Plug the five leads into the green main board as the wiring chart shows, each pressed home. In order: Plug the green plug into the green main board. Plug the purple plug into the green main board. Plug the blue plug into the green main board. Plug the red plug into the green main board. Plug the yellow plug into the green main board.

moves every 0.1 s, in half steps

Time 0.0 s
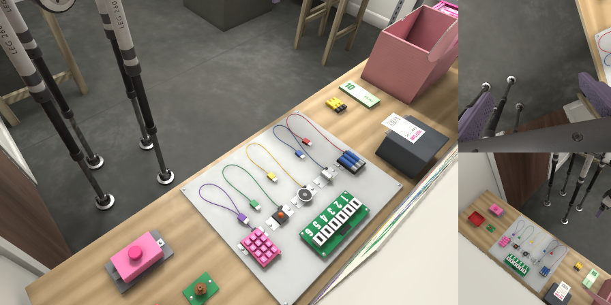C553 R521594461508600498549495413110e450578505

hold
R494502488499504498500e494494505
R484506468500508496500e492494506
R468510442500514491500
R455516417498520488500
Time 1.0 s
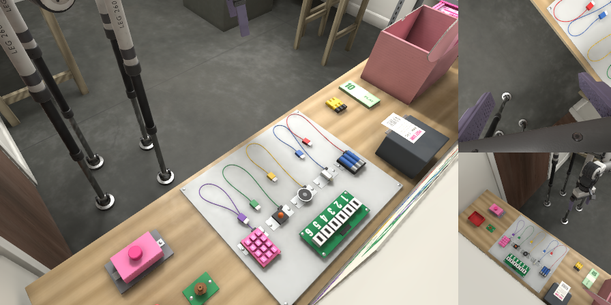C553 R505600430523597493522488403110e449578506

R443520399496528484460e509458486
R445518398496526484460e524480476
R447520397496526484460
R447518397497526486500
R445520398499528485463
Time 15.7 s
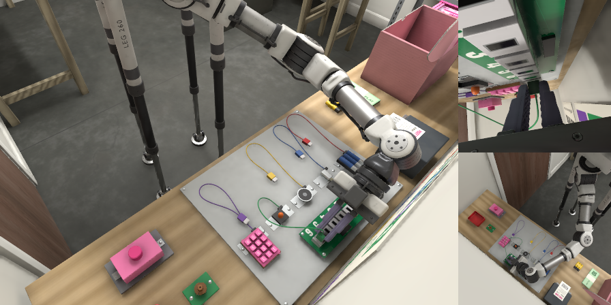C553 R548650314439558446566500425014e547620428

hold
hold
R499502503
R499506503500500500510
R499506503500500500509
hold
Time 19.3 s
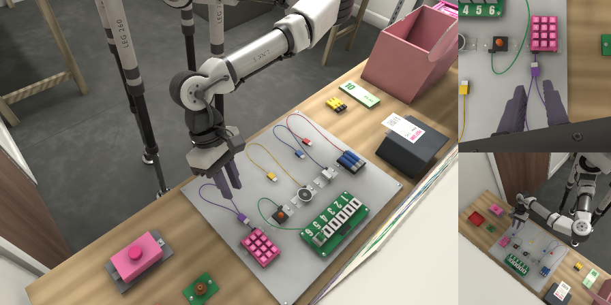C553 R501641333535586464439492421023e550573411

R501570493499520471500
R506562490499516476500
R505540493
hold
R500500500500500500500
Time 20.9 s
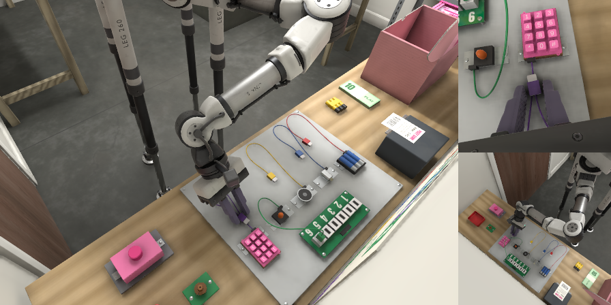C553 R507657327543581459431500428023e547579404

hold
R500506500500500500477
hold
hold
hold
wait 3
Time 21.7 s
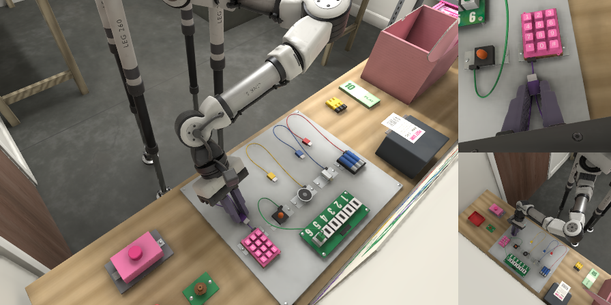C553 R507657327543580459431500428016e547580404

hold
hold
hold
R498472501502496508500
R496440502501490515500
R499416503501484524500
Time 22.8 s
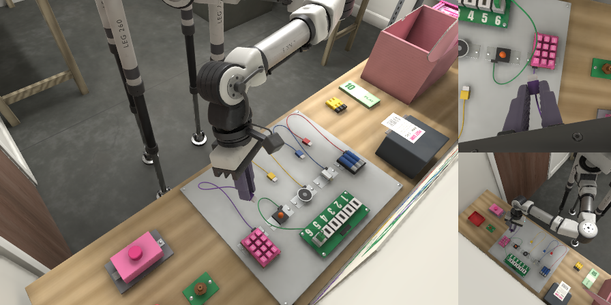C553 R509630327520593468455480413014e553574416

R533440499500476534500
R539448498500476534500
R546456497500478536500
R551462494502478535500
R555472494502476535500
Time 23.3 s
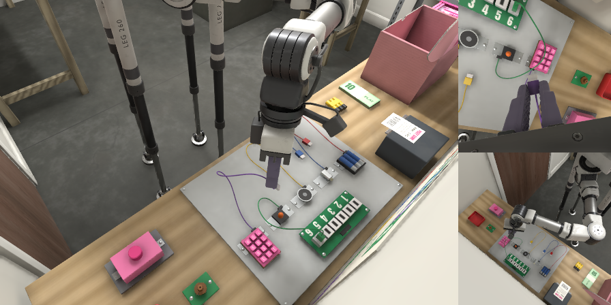C553 R519619327500596470478471407014e556577425

R557480493500476536500
R560490494500476534500
R560496494500476534500
R559504492501476533500
R558512490500476536500
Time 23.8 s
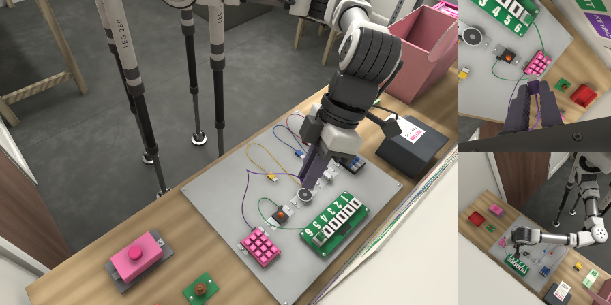C553 R535617325476592468510470405014e557584430

R555522489500476536500
R553528489500476534500
R548536489501476533500
R542540490501476533500
R537546488502476535500
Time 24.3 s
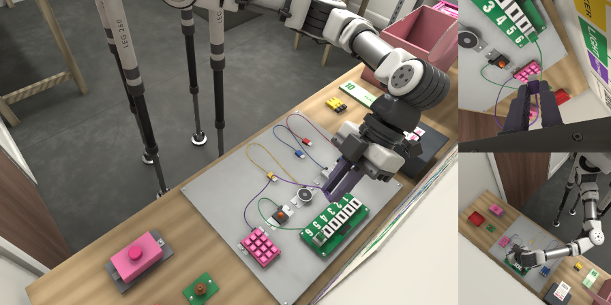C553 R546624323458583462535477409014e556595431

R532550488500476536500
R525554487500476534500
R519554488500476534500
R512554489501476533500
R508552489501478533500
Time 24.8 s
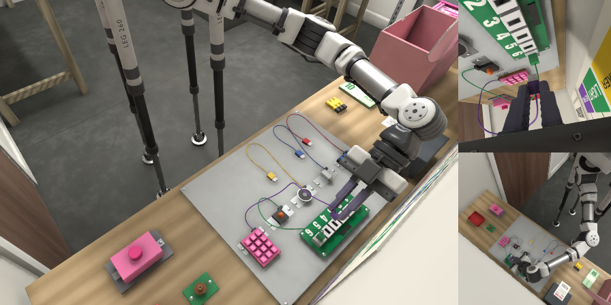C553 R552638319443566451560493420014e553608431

R503550492500484527500
R499544494500488518500
R498528496
R499510498
hold
hold
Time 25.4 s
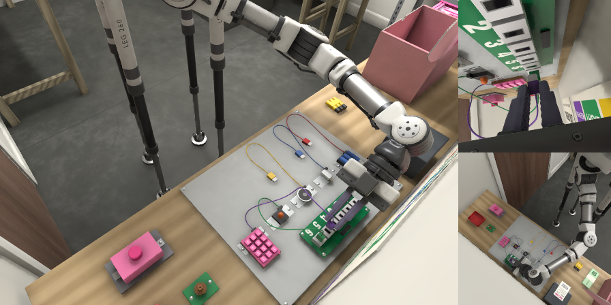C553 R553645318440560447566500425014e550615431

hold
R500508500
R500514500
R500516500
R500512500
R500510500
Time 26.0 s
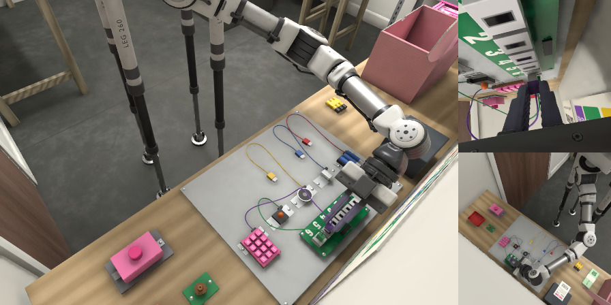C553 R553648318440560447566500425014e550616431

R500512500
R500516500
R500522500
R498526501
R498530501
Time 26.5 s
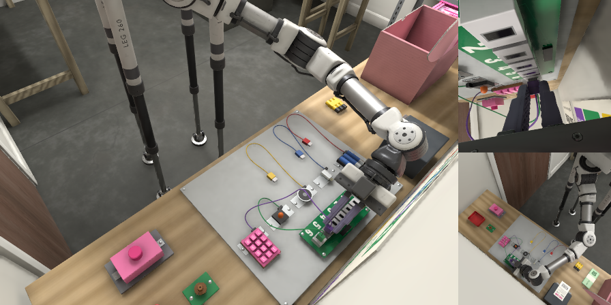C553 R553649318439559446566499425014e549617431

hold
hold
R498512501
R498506501
R498500501
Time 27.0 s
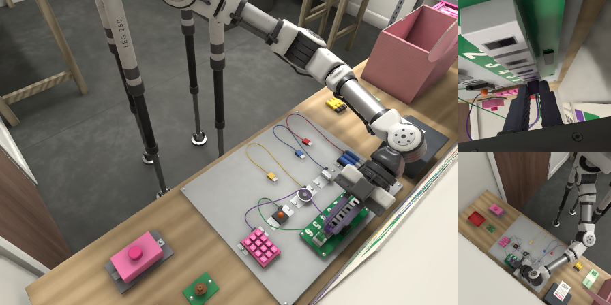C553 R553650318440559446566499425014e549617431

R498498501
hold
R498496501
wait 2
R498502501
R496506502501500502510
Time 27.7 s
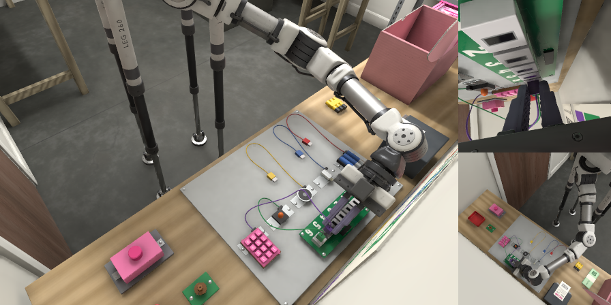C553 R553650318440560447566499425014e549617431

R496506502501500502509
hold
hold
hold
R500502500
R502500504
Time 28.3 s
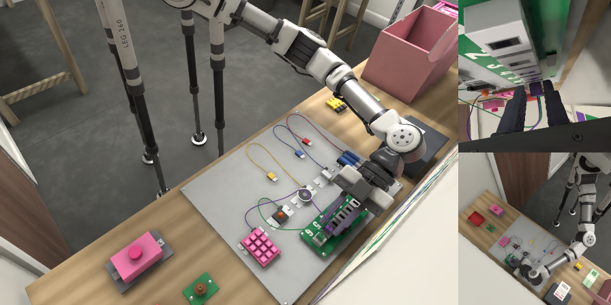C553 R552651318440560447566500425023e549617431

R512488514500504496500
R523474527498508488500
R527462535498516479500
R524462542498522470500
R518466544499526467500
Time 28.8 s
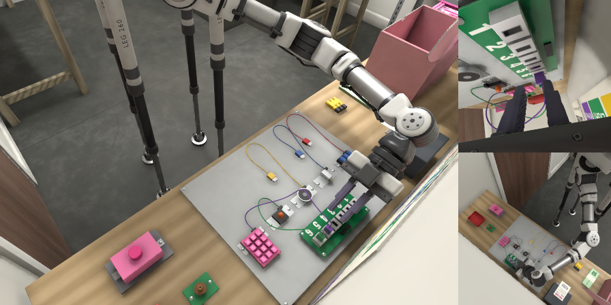C553 R556646324442565451560493420023e552611434

R514468549498526465500
R511470553498526465500
R508472554498526465500
R502474555499526467500e508480541
R498476557499526467500e506482546
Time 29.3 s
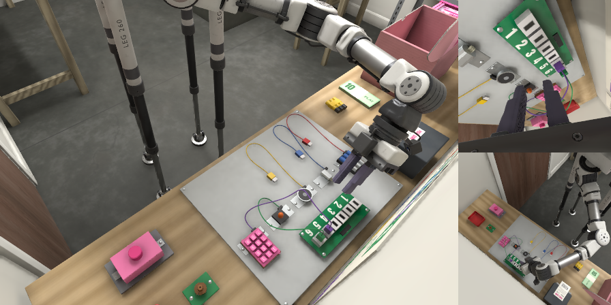C553 R559637338456582462533476409023e555604444

R495482556497526468500e504482552
R494484557497526468500
R489488557499524467500
R485492557498524465500
R484496556498526465500
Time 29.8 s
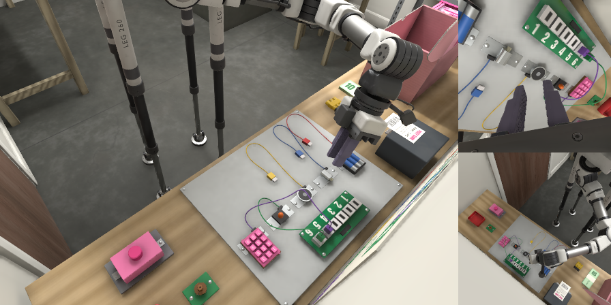C553 R557634352474591468504468405023e556599458

R481498555499526467500
R480502553499526467500
R479508551497526468500
R477512548497526468500
R476514546499524467500
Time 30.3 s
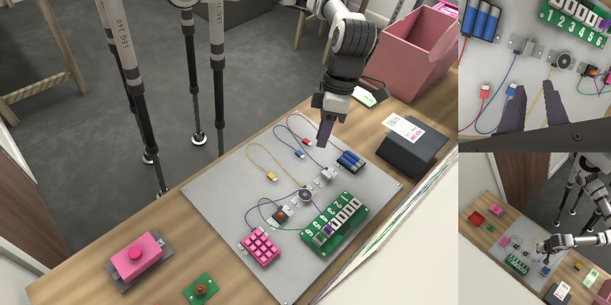C553 R552635365495595469474469409023e554596472

R475518542498524465500
R475522540498526465500
R477524534499526467500
R477526530499526467500
R480530526499524467500
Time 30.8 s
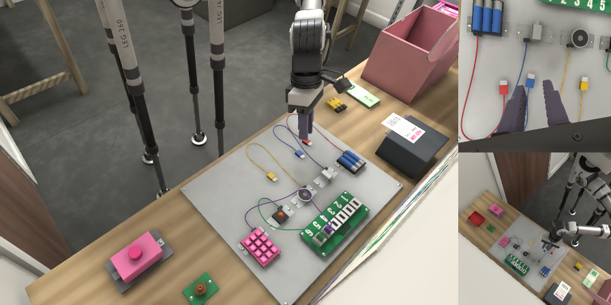C553 R546640374514593467449478417023e550595483

R481532523496524466500
R487534518496524466500
R489536513497526468500
R492536506499522471500
R495534503500516478500
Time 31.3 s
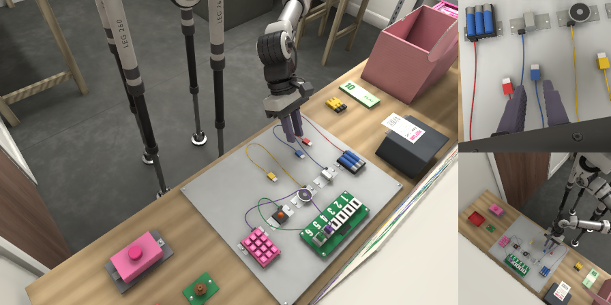C553 R542649379534585459427496432023e546597490

R498522501500510487500
hold
hold
hold
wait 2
R502502499
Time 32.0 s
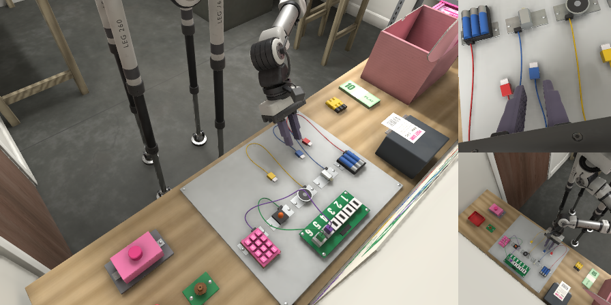C553 R542652379537583458424500435023e546598490

hold
hold
hold
R506506490500508500530
R515514481500518500500
R518520477
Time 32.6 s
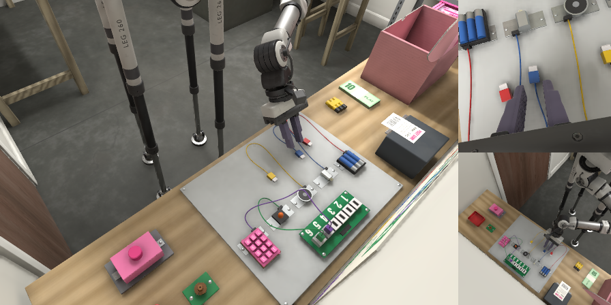C553 R543653377534583456421500439023e546597490

R513518482
R507516487500502500500
R505514493
R504512498
R500510500
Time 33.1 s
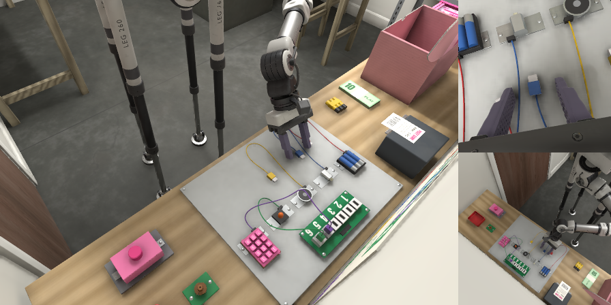C553 R546657374533583455419501442053e547599488

hold
hold
R498500501
R498496501501500502460
R500494500500500500460
R500496500500500500460
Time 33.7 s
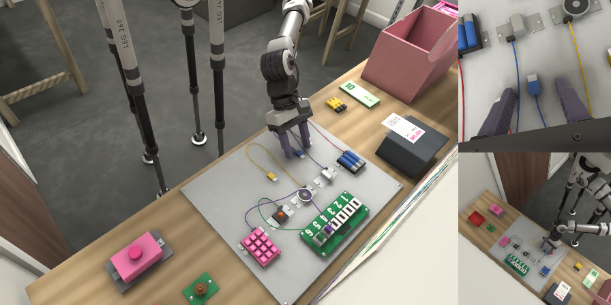C553 R545657374533583454419500442053e547599488

R500498500
R500500500500500500460
R500500500500500500472
R500500500
hold
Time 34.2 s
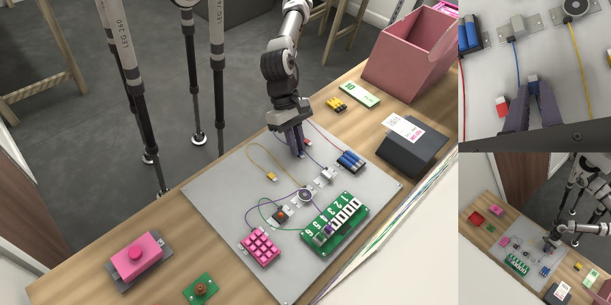C553 R545657374533583454419500442014e547599488

hold
hold
R499486498501494506500
R500472496502490512500
R502464490503484523500
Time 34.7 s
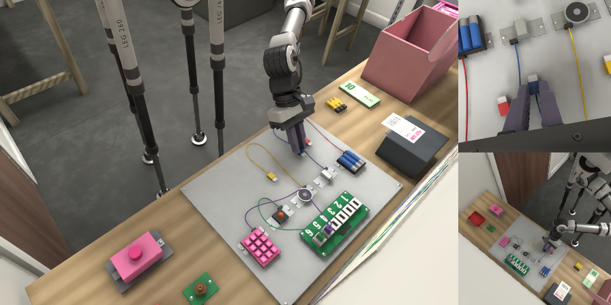C553 R545653374530585457421496438014e547598487

R502466483504478529500
R502468479504474534500
R502470474504476534500
R506472472503476532500
R507474470503476532500
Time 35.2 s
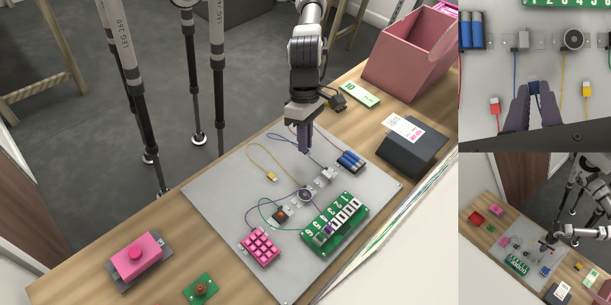C553 R546645368513592464440478423014e551596479

R507476465504476534500
R508478462504476534500
R508480460503476532500
R510484459503474532500
R511486456503474532500
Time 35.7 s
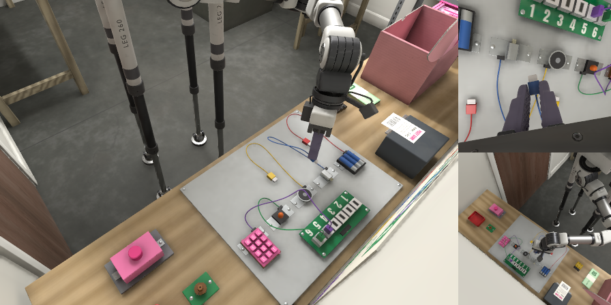C553 R549640358493594468466467412014e555597467

R511488456504476534500
R510490454503476532500
R512490453503476532500
R512494453505476531500
R512496453506476533500
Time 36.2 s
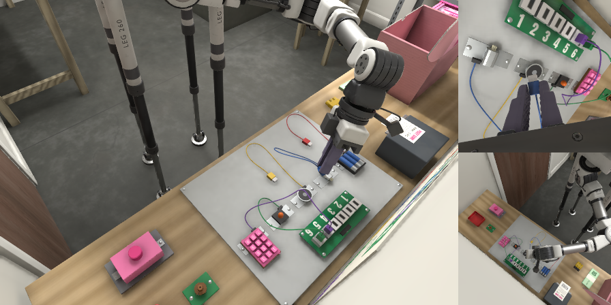C553 R552638346474591468495465406014e556599455

R512498453504474534500
R513500455503474532500
R514500457503474532500
R512502458503476532500
R511506461503476532500
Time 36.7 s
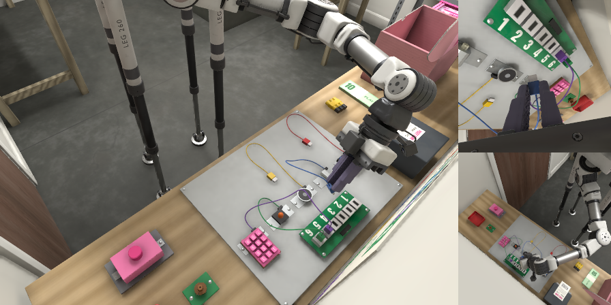C553 R555638336457583463522470407014e556602444

R509508461503476532500
R511510465503474532500
R509512466503474532500
R509514470503474532500
R509514473504476534500
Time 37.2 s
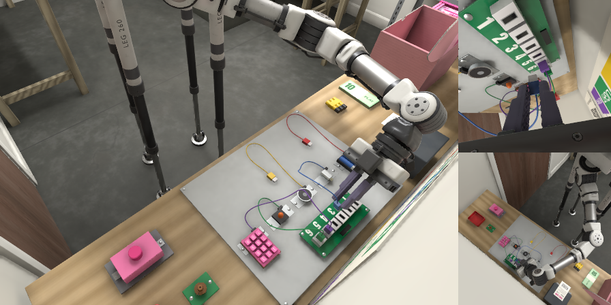C553 R557641327444568454551485415014e554608436

R507516478504476534500
R506518481505476531500
R504520487503480523500
R503518492501488515500
R500512496500494509500
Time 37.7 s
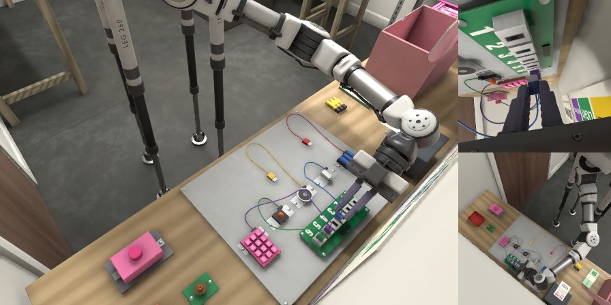C553 R558645323438557446565499424014e551614434

hold
R500502500
hold
hold
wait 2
R500506500
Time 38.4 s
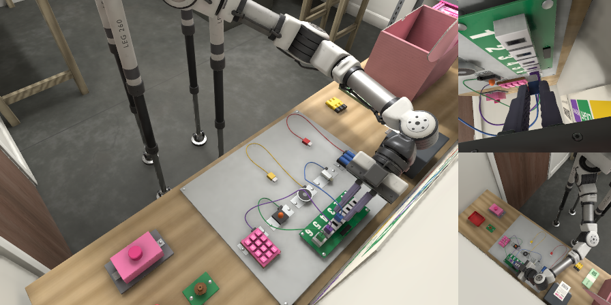C553 R558646323438556446566500425014e551614434

R499512498
R499516498
R500512500
R500510500
R500510500
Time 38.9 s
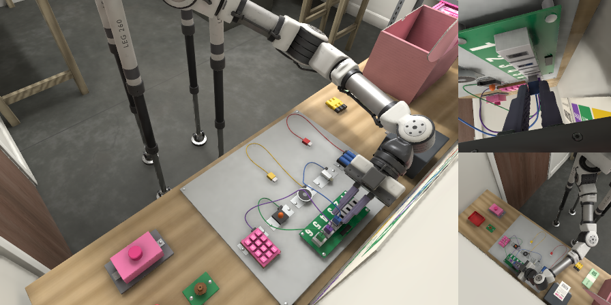C553 R558648323438556446566500425014e550616433

R500514500
R500520500
R499526503
R498530501
R498528501
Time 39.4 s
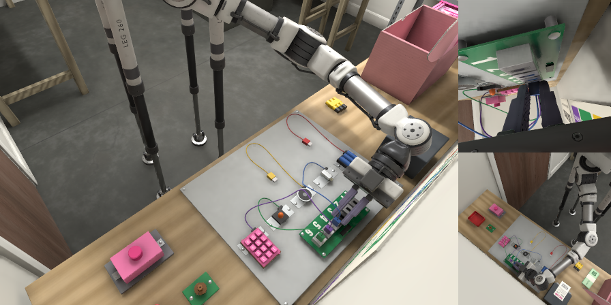C553 R559651323437555444566499425014e550617433

hold
R498510501
R498504501
R498500501
R498496501
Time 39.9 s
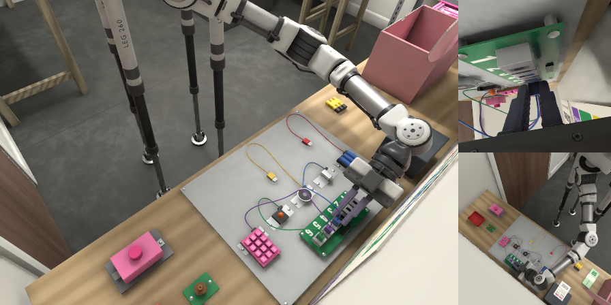C553 R559651323438556445566500425014e550617433

hold
R498496501
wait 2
R498500501
R499504503500500500510
R499506503500500500509
hold
